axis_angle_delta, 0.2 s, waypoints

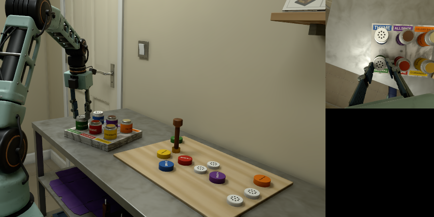R 418 398 99, 10 10 -99, 58 -81 -2, 42. Base. Camera -78 -723 450, 62 74 -25, 77 -63 5

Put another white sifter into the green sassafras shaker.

position: -0.1 -0.1 0.0; rotation: -0.50 0.84 -0.21 0.9; gripper: 6.1
base: 0.1 0.1 0.0
